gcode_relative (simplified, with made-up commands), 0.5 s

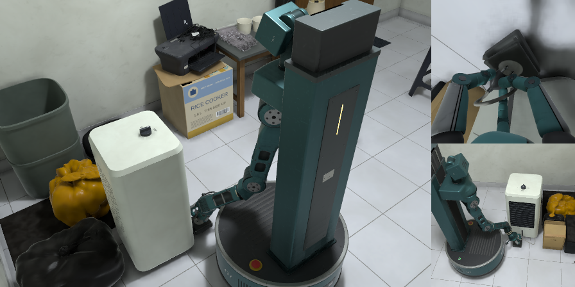R 382 160 65, 41 19 -89, -38 92 2, 17, tips 0 -24 152, -1 0 141, -23 13 152. Camera -708 746 1525, 65 -42 -64, -57 -82 -4

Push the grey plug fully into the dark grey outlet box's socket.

G91 G1 X-4.5 Y0.0 Z-0.7 A0.1 B1.1 C0.9 S2.1
M100 (middle) 0.5 1.0 0.0
